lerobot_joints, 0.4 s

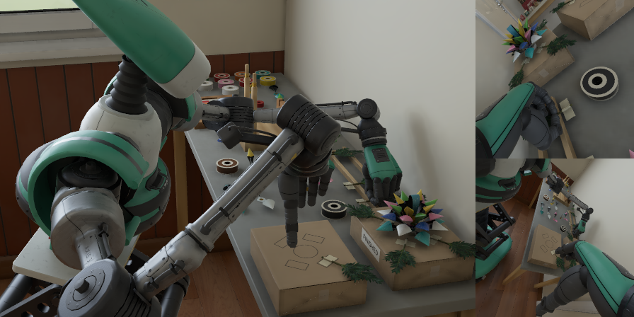R joints 93 71 -44 110 127 -98 -40, 406 -236 270, 0 0 -100, -2 100 0, 96, tips 15 -12 123, 21 106 124, 4 106 125, -13 107 122, -28 104 102. L joints 62 53 -37 76 95 -81 -61, 583 316 10, 0 0 -100, -34 94 0, 0, tips 18 -38 106, 19 -52 108, 6 -43 72, -10 -40 64, -21 -39 58. Torso joints 151. Base. Camera 425 -1121 774, -11 90 -42, 99 12 0
{"right_j1.pos": 92.9, "right_j2.pos": 70.9, "right_j3.pos": -43.8, "right_j4.pos": 109.5, "right_j5.pos": 127.4, "right_j6.pos": -97.8, "right_j7.pos": -40.4, "right_grip.pos": 100, "right_thumb_x.pos": 14.9, "right_thumb_y.pos": -12.1, "right_thumb_z.pos": 123.1, "right_index_x.pos": 21.1, "right_index_y.pos": 105.7, "right_index_z.pos": 124.2, "right_middle_x.pos": 4.0, "right_middle_y.pos": 106.3, "right_middle_z.pos": 125.3, "right_ring_x.pos": -12.5, "right_ring_y.pos": 106.7, "right_ring_z.pos": 121.6, "right_little_x.pos": -28.1, "right_little_y.pos": 104.4, "right_little_z.pos": 102.2, "left_j1.pos": 61.8, "left_j2.pos": 53.3, "left_j3.pos": -36.9, "left_j4.pos": 76.2, "left_j5.pos": 94.7, "left_j6.pos": -80.7, "left_j7.pos": -61.1, "left_grip.pos": 0, "left_thumb_x.pos": 17.9, "left_thumb_y.pos": -37.6, "left_thumb_z.pos": 106.4, "left_index_x.pos": 19.3, "left_index_y.pos": -52.1, "left_index_z.pos": 107.6, "left_middle_x.pos": 6.4, "left_middle_y.pos": -43.3, "left_middle_z.pos": 72.2, "left_ring_x.pos": -9.9, "left_ring_y.pos": -39.9, "left_ring_z.pos": 64.2, "left_little_x.pos": -21.3, "left_little_y.pos": -39.2, "left_little_z.pos": 58.0, "t1.pos": 150.9, "forward.pos": 0.0, "left.pos": 0.0, "turn_left.pos": 0.0}

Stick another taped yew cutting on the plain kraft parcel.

{"right_j1.pos": 92.9, "right_j2.pos": 71.0, "right_j3.pos": -43.7, "right_j4.pos": 109.6, "right_j5.pos": 127.5, "right_j6.pos": -97.8, "right_j7.pos": -40.5, "right_grip.pos": 100, "right_thumb_x.pos": 14.9, "right_thumb_y.pos": -12.0, "right_thumb_z.pos": 123.1, "right_index_x.pos": 21.1, "right_index_y.pos": 105.6, "right_index_z.pos": 124.3, "right_middle_x.pos": 3.9, "right_middle_y.pos": 106.3, "right_middle_z.pos": 125.3, "right_ring_x.pos": -12.6, "right_ring_y.pos": 106.7, "right_ring_z.pos": 121.6, "right_little_x.pos": -28.2, "right_little_y.pos": 104.3, "right_little_z.pos": 102.2, "left_j1.pos": 63.1, "left_j2.pos": 54.0, "left_j3.pos": -36.3, "left_j4.pos": 78.0, "left_j5.pos": 94.8, "left_j6.pos": -82.2, "left_j7.pos": -58.4, "left_grip.pos": 0, "left_thumb_x.pos": 17.5, "left_thumb_y.pos": -41.1, "left_thumb_z.pos": 104.0, "left_index_x.pos": 19.9, "left_index_y.pos": -48.7, "left_index_z.pos": 105.2, "left_middle_x.pos": 6.4, "left_middle_y.pos": -43.3, "left_middle_z.pos": 68.3, "left_ring_x.pos": -9.8, "left_ring_y.pos": -39.8, "left_ring_z.pos": 59.5, "left_little_x.pos": -20.8, "left_little_y.pos": -39.2, "left_little_z.pos": 54.5, "t1.pos": 150.9, "forward.pos": 0.0, "left.pos": 0.0, "turn_left.pos": 0.0}
